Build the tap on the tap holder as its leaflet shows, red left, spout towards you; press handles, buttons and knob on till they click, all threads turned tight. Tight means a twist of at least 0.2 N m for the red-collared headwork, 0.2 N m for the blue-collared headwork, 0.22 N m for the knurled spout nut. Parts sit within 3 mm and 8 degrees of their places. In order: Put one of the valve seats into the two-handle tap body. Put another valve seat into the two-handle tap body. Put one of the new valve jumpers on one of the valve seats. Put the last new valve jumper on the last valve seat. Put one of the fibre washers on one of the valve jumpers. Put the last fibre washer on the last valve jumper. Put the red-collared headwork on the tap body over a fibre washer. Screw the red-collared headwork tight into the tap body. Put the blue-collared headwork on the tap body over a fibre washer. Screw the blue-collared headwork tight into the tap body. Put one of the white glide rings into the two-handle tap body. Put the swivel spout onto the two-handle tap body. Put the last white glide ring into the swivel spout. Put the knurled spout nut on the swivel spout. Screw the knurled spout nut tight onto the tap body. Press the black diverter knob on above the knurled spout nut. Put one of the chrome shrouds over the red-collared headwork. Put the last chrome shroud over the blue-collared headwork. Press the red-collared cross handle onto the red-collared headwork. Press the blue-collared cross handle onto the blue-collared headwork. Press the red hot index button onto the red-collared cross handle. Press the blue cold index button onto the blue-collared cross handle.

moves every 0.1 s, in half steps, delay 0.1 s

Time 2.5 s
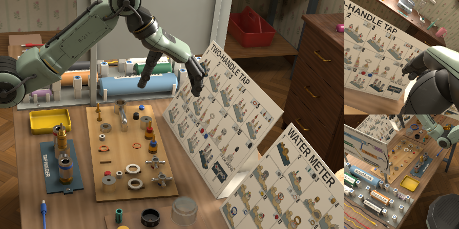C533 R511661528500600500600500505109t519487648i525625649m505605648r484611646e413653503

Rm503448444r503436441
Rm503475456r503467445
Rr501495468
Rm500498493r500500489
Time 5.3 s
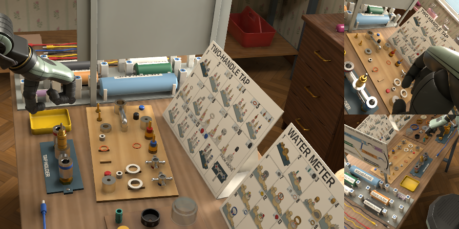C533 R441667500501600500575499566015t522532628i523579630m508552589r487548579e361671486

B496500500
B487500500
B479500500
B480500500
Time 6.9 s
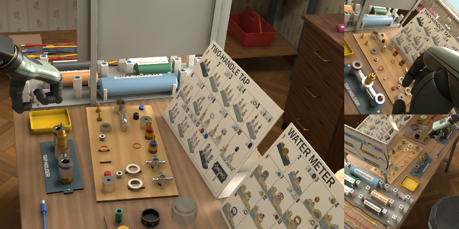C533 R433667500500600500575500566016t522532628i523581630m508552590r487548580e354671485

R526514543501506498500t500502500i500498500m500500499r500500499
R536524556501508498500t500501500i500499500m500501500r500501500
R540536566501508498500t500502499i500498499m500500499r500501499
R543542574502508496500t500500501i500500501m500500501r500500501
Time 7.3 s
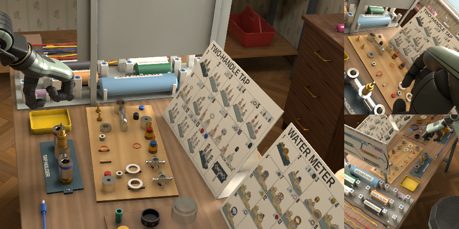C533 R441673513500600500579500562014t522533628i523579630m508553589r486549579e355671486

R544546577503510497500t500500501
R545548575503512497500t500499501i500501501
R544552572502512494500
R542556571502512494500
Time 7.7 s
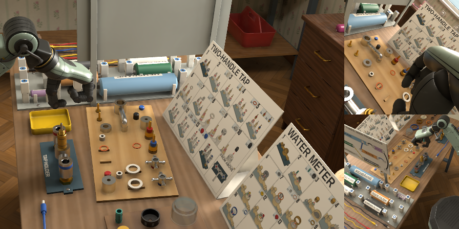C533 R450682528501600501583499556014t522533629i523580631m508552590r487548580e356671488

R541558569503512497500
R540560566503512497500
R537566563502510494500
R536570560502510494500
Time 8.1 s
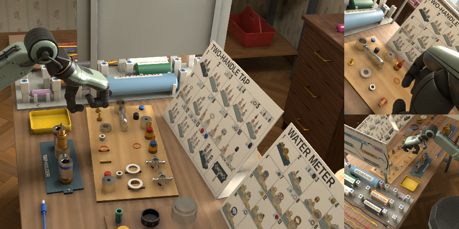C533 R460697545503600501588497548014t522533629i523580631m508552590r487548580e361670491

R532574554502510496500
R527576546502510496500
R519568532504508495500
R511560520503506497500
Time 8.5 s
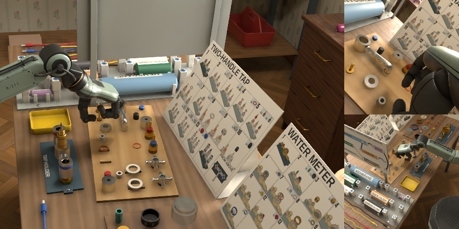C533 R465712554504600501591496542014t522533629i523580631m508552590r487548580e364670494

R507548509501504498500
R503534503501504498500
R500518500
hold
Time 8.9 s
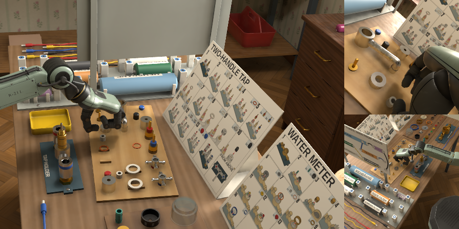C533 R467721557505600502592495539014t522533629i523580631m508552590r487548580e364670495

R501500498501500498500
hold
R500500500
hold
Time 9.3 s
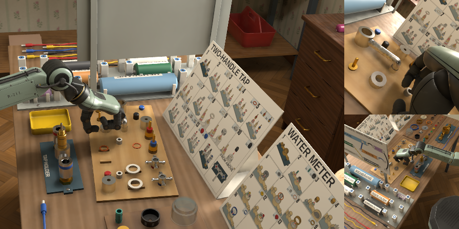C533 R467721556506600502592494539014t522533629i523580631m508552590r487548580e364670495

R504498500500502500500
R515492495500506500500
R530490491500512500500
R544496488500518500500
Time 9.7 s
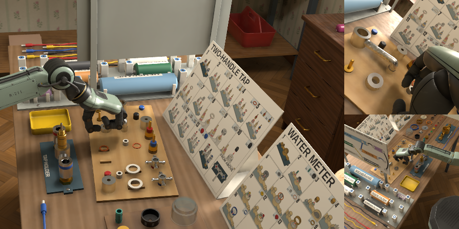C533 R470720555506600502594494534014t522533629i523580631m508552590r487548580e366669496

R548504487500520500500
R536510491500516500500
R519512495500510500500
R507506499
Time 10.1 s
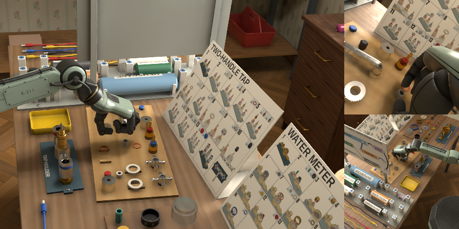C533 R478722553505600502597494523014t522533629i523580631m508552590r487548580e371668498

hold
hold
hold
R504496500498484499500
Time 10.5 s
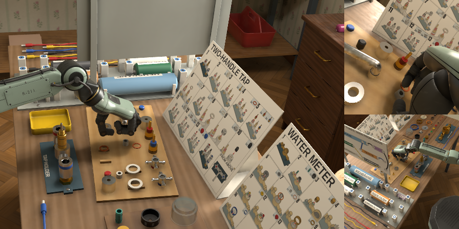C533 R478722553506600502597494522014t522533629i523580631m508552590r487548580e372668499

R509492499498470499500
R512494496500464500500
R514496497502464501500
R513498499502464501500
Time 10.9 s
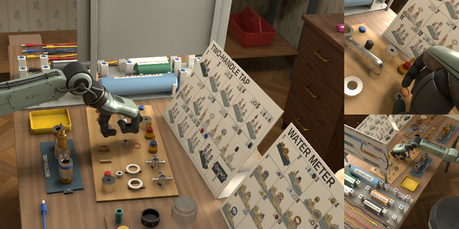C533 R481721553505600502588494547014t522533629i523580631m508552590r487548580e375667498

R512500498500464500500
R512500498500464500500
R512502498502464501500
R512506498502464501500
